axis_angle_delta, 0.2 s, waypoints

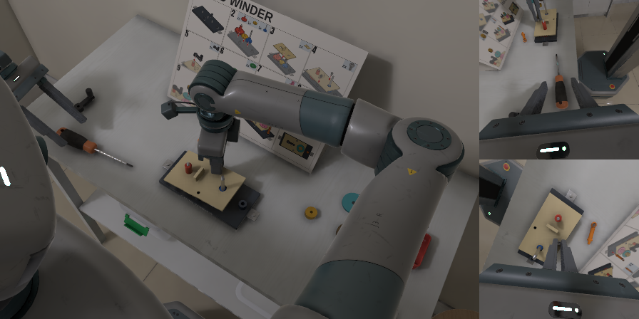R 469 85 52, 0 0 -100, 91 42 0, 9. L 357 414 60, 10 -69 -72, -99 -15 0, 62. Base. Camera 79 -203 850, 46 27 -85, 55 -84 3

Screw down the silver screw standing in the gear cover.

right position: 0.0 0.0 0.0; rotation: 0.10 -0.91 0.40 0.1; gripper: 1.7
left position: 0.0 0.0 0.0
base: 0.0 0.0 0.0
